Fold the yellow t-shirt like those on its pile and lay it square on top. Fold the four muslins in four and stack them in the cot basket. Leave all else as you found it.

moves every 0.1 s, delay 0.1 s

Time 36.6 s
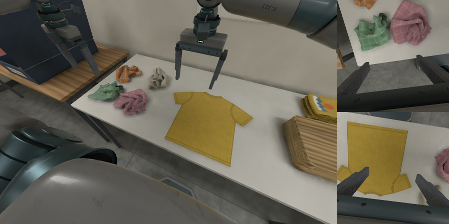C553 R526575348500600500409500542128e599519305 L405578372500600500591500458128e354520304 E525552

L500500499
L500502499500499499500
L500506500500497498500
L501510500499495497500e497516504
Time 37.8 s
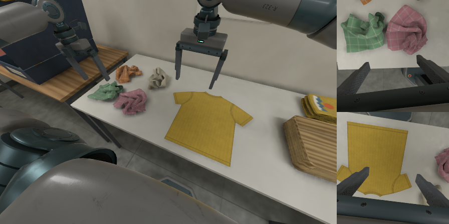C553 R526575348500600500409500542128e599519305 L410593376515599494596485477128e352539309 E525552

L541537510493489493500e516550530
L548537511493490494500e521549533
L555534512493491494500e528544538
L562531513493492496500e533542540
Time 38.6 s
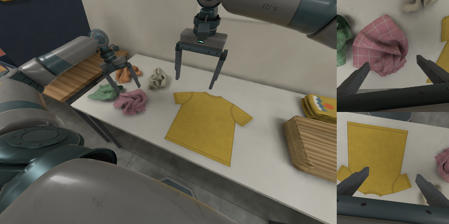C553 R526575348500600500409500542128e599519305 L445617384529594482596471503128e369568333 E525552

L576507508497497503500e555509544
L574503506499497505500e557502542
L570499506501498506500e557495539
L565495505502498507500e558490536
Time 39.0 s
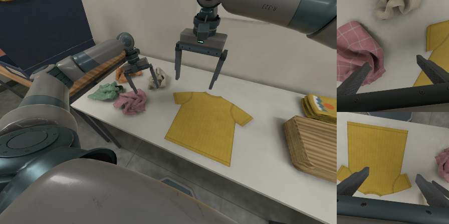C553 R525575347500600500409500542128e598519305 L467621387527594479596474507128e388572348 E525552

L560492505504499508500e556484532
L554489505505498508500e553478528
L549487506506498508500e551476524
L542486507507498508500e548476520
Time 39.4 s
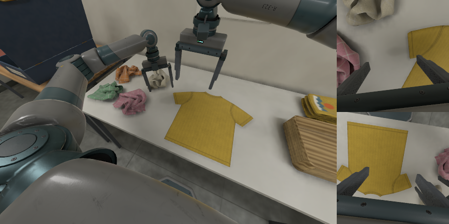C553 R525575347500600500409500542128e598519305 L489620389519596481598483509128e407567360 E525552

L537486507508498508500e543474516
L531486506508498508500e540476513
L527486506508498507500e535476510
L522487505507498506500e529479507
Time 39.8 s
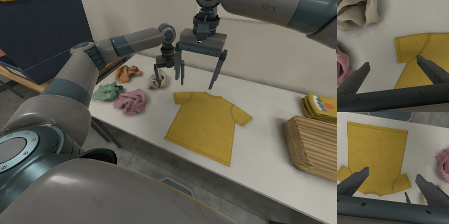C553 R525575347500600500409500542128e598519305 L505615392508599491599493510128e422558366 E525552

L518488505506499505500e525483505
L513490504505499504500e520486504
L509493502504499503500e514491502
L506495501e508495501
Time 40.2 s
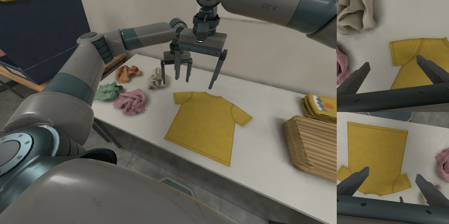C553 R525575347500600500409500542128e598519305 L511611394502600497599498512128e430551368 E525552

Le507499501
hold
hold
hold
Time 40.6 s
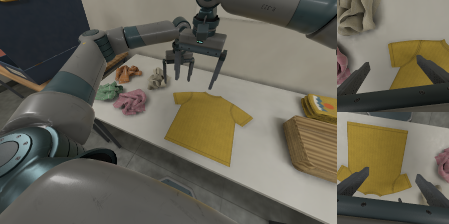C553 R525575347500600500409500542128e598519305 L513610395500600500599500513128e432550368 E525552

hold
hold
L500499498
L500498497
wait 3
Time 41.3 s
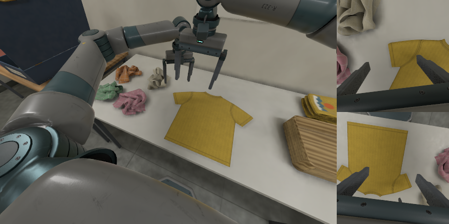C553 R525575347500600500409500542128e598519305 L513610394500600500599500513128e432549368 E525552

hold
R498501495500500500497 L500500498500500500497
R494504491500500500488 L500502498500500500488
R486510483 L500505498
R479515477500500500486 L500508499500500500487
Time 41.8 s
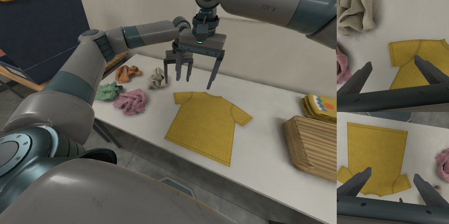C553 R525575347500600500409500542116e598519305 L513610394500600500599500513116e432550368 E525552

R473522470 L500511499
R470527466500500500486 L500513499500500500487
R469531464 L501515499
R470533465500500501486 L501515499501500500488
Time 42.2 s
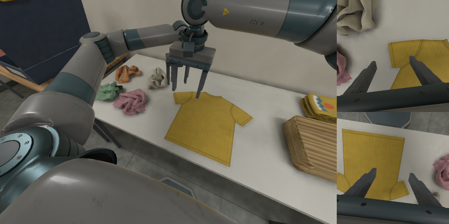C553 R516583338500600500409500542088e595522307 L513614394500600499599500513090e432552368 E525552

R473535468 L501516498
R476537471500500501487 L501515498501500500487
R479538476 L500515499500500500500
R481539479500500500486e486521509 L500515499500500500487
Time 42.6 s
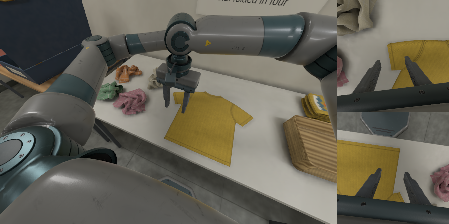C553 R506595327500600500409500543061e589527311 L513620394500600500599500513065e432555368 E525552

R485540483e487522508 L500516499
R489541486500500500491e489524507 L501515498500500500487
R493542490e496525505 L501515498
R496542493e497528504 L501515499e501506499
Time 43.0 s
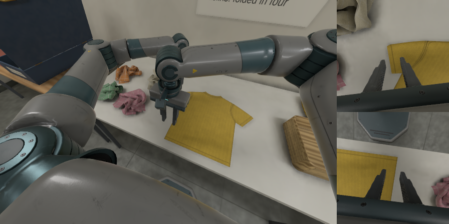C553 R501609321500600500410500543038e584534314 L513626394500600500599500513039e432558368 E525552

R499543496 L500515499
R500542498 L500514499
R500538499 L500512499
R500532499 L501510499
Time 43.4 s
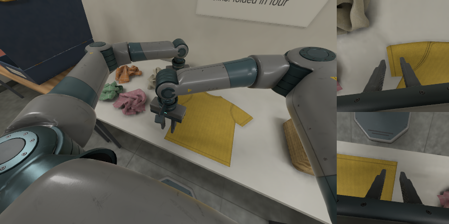C553 R499624320500600500410500543038e583544315 L513631394500600500599500513039e432560368 E525552

R500523499 L501506499
R501515499 L500504498
hold
hold
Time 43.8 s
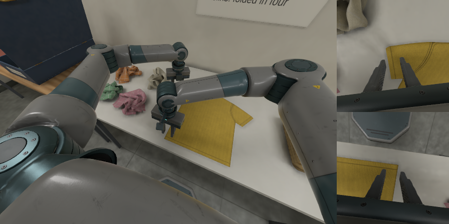C553 R499634320500600500410500543038e582550315 L513634394500600500599500513039e433561367 E525552

hold
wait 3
R501499497
hold
hold
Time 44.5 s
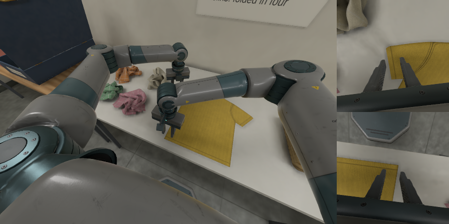C553 R500634320500600500410500543038e582550315 L513635394500600500599500513039e432562367 E525552

hold
R500498499 E498498
E482481
E455453
E427423
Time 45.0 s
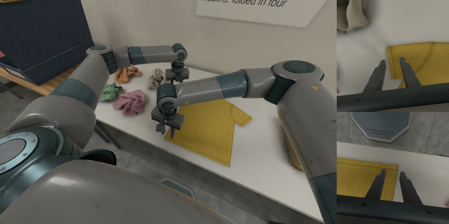C553 R498634319500600500409500541038e581551316 L511635394500600500599500514039e430562366 E524551

E412407
E418413
E443439
hold
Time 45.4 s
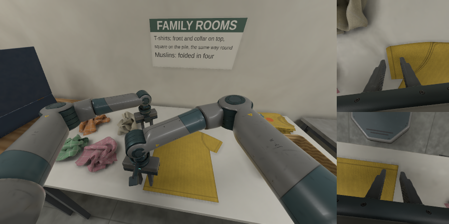C536 R475640312500600500401500516038e556556332 L467640388500600500592500540039e397567340 E509535

hold
hold
hold
hold
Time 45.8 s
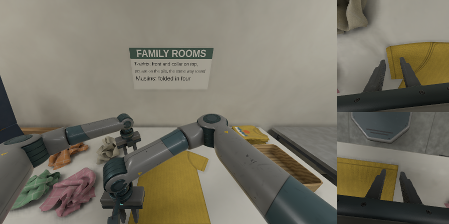C527 R463643307500600500400500501038e540559338 L444643380500600500585500553039e382570322 E500526

hold
E500502
E500517
E500543
E500571
E500584
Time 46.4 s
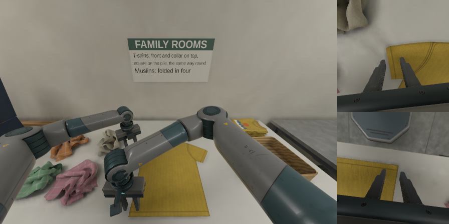C532 R463641307500600500400500501038e540557338 L444641381500600500585500553039e382569323 E500531

E500575
E500549
hold
hold
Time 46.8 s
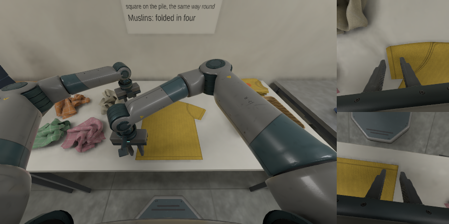C549 R463635310500600500400500500038e540552341 L444636384500600500585500553039e382563325 E500548

hold
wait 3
R501501499 L501500499
R501503499 L501502499
R501507499 L500506499
